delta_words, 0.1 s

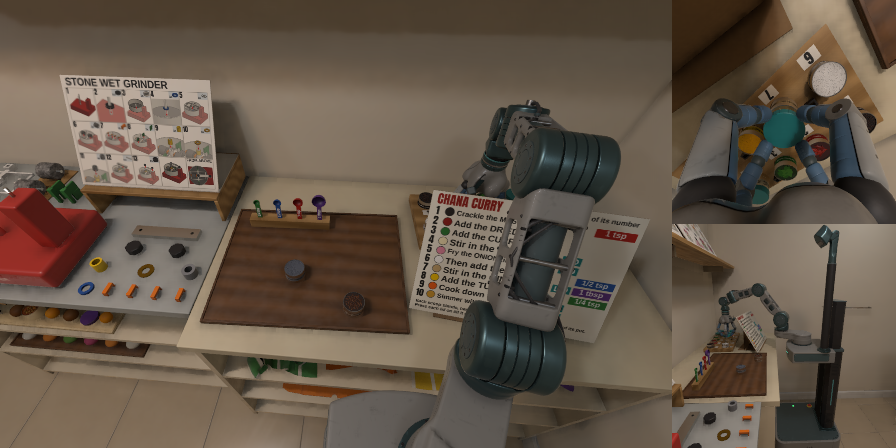R 377 605 596, 0 100 0, -4 0 100, 52, tips 0 -35 157, 35 0 157, 0 36 157, -36 0 157. Base. Head 5 48. Camera 1567, 0 74 67, 100 0 0

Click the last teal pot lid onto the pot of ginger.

R left 1 down 4 near 3 tipaway 2 close 15t500506498i489500496m500489496r510500497 B500500500 E499500
